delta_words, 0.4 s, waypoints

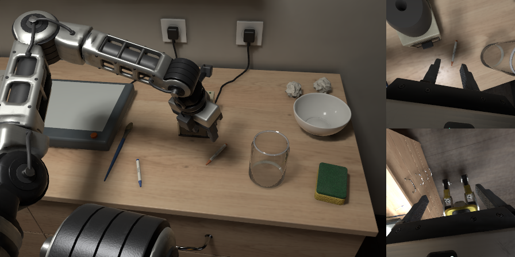R -53 402 96, 0 100 0, -16 0 -99, 110. L 1 601 633, 20 95 25, 77 1 -64, 46. Camera 705, -3 68 73, 100 4 0

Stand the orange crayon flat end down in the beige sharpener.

R right 0 L right 7 down 20 away 12 ccw 2 tipright 1
